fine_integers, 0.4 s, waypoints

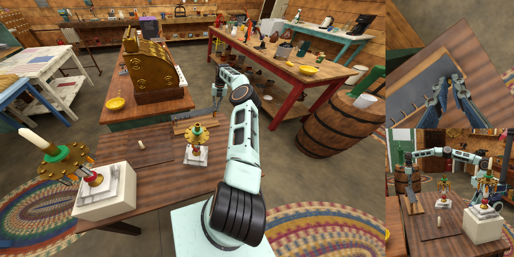R 675 -252 921, 0 0 -100, -34 -94 0, 11. Base. Camera -4 114 1523, 65 -18 -74, -27 -96 0
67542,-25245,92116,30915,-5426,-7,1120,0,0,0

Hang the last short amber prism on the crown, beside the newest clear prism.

54194,-22586,97825,31322,-2588,41,734,3,0,0
